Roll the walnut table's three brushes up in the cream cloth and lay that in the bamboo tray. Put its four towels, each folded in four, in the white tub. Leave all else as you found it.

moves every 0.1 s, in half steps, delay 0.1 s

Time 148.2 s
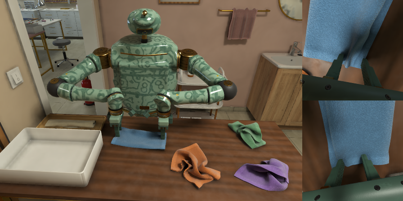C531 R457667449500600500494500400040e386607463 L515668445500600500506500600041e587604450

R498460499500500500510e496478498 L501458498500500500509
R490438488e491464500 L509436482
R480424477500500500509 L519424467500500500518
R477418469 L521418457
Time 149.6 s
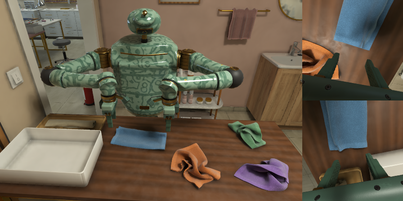C531 R452645443500600500494500400059e383592464 L520645435500600500506500600060e591589451

hold
hold
R514502498500514500500 L531492500
R530504497500528500497 L563484500
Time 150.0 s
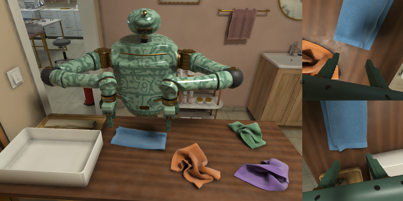C531 R453645442500600500491500400059e384592463 L522645435500600500505500600060e593589452

R538502496500534500500 L577480498
R538502496500534500497 L577482498
R536502495500534500500 L574482499
R536502495500534500500 L574482499
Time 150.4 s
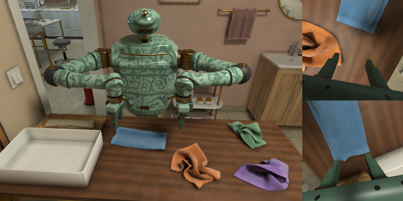C531 R461646442500600500466500406055e391590458 L538641435500600500505500600060e606588463

R536502495500532500500 L577482498
R536504495500532500497 L572482498
R536504495500534500500 L555488502
R536502495500534500500 L538496508
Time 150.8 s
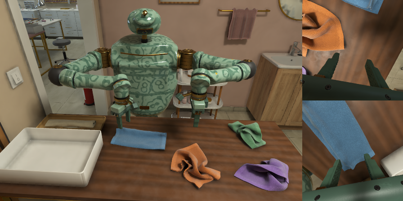C531 R469647441500600500443500417052e398587454 L553638435500600500506500600060e615588473

R536502495500534500500 L530500511
R535504497500534500497e531500486 L527500509
R535504497500532500500e533500487 L517498506
R536502495500532500500
